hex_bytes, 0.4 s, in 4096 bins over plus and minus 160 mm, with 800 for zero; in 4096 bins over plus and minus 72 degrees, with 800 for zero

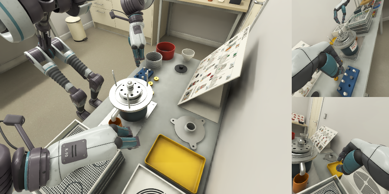R -62 360 135, 36 88 32, 89 -43 16, 15, tips 21 40 153, 30 76 154, 6 75 154. L -39 407 561, 2 100 -9, -28 9 96, 0, tips 21 -43 153, 24 -71 155, 9 -56 78. Base. Camera 540, 0 77 63, 100 -1 0

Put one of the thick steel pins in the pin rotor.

800800800800800800E028008008008008008008008008009F247C57D8017F67B5FFF800800800800800800800800800800800800
